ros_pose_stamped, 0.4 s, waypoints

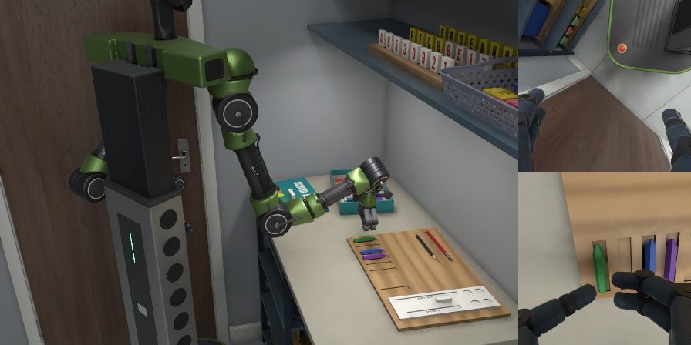R 459 -424 915, -4 -6 -100, -61 -79 7, 15, tips 0 -17 130, 12 15 131, -12 16 130. L 128 221 768, 21 0 -98, -98 0 -21, 126, tips 0 75 145, 12 -74 147, -12 -74 147. Base. Camera -924 -1322 1857, 64 65 -41, 70 -72 -4
right_pose: {position: {x: 0.4589, y: -0.4237, z: 0.9150}, orientation: {x: 0.946, y: -0.324, z: -0.012, w: 0.034}}
right_gripper: {position: 0.0152}
right_thumb: {thumb_x: 0.0000, thumb_y: -0.0168, thumb_z: 0.1296}
right_index: {index_x: 0.0115, index_y: 0.0153, index_z: 0.1311}
right_middle: {middle_x: -0.0115, middle_y: 0.0158, middle_z: 0.1304}
left_pose: {position: {x: 0.1277, y: 0.2213, z: 0.7681}, orientation: {x: -0.703, y: 0.703, z: -0.075, w: 0.075}}
left_gripper: {position: 0.1261}
left_thumb: {thumb_x: 0.0000, thumb_y: 0.0752, thumb_z: 0.1454}
left_index: {index_x: 0.0115, index_y: -0.0741, index_z: 0.1465}
left_middle: {middle_x: -0.0115, middle_y: -0.0741, middle_z: 0.1465}
base: {forward: 0.0000, left: 0.0000, turn_left: 0.000}

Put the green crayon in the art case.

right_pose: {position: {x: 0.4595, y: -0.4209, z: 0.8583}, orientation: {x: 0.946, y: -0.324, z: -0.012, w: 0.034}}
right_gripper: {position: 0.0191}
right_thumb: {thumb_x: 0.0000, thumb_y: -0.0188, thumb_z: 0.1296}
right_index: {index_x: 0.0115, index_y: 0.0173, index_z: 0.1301}
right_middle: {middle_x: -0.0115, middle_y: 0.0178, middle_z: 0.1304}
left_pose: {position: {x: 0.1276, y: 0.2212, z: 0.7681}, orientation: {x: -0.703, y: 0.703, z: -0.075, w: 0.075}}
base: {forward: 0.0003, left: 0.0001, turn_left: 0.000}
